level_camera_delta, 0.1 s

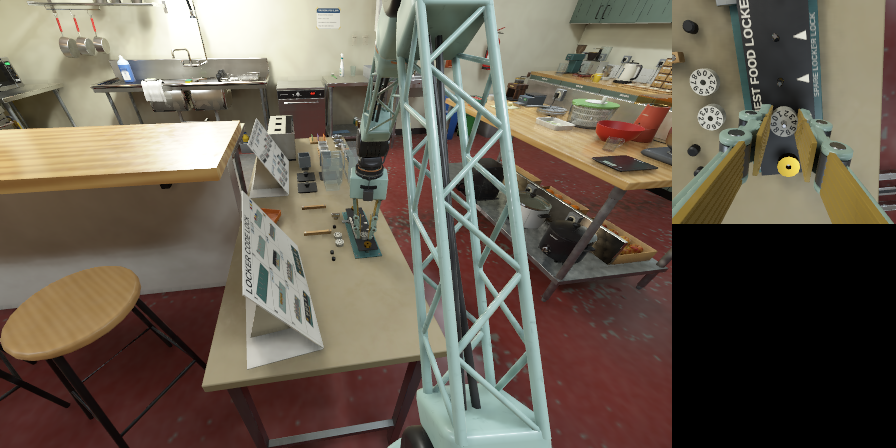R 107 623 809, 0 100 0, 100 0 -9, 28. Base. Head -31 36. Camera 680, 0 59 81, 100 0 0

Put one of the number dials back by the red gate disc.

R500501500500500500515 B500500500
